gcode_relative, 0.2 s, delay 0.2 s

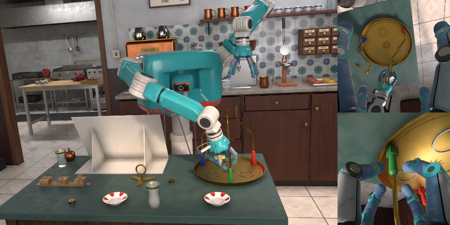R 537 -56 96, -5 36 -93, -69 66 29, 37, tips 0 -25 123, 26 0 123, 0 26 123, -26 0 123. L 359 158 414, -2 0 -100, -2 100 0, 126, tips 0 73 123, 73 0 123, 0 -73 123, -73 0 123. Base. Camera 1544 -692 575, -90 37 -22, 39 92 -7

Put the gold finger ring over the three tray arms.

T1 G91 G1 X-12.4 Y-24.4 Z-2.5 A-1.6 B-0.2 C5.7 S37.5
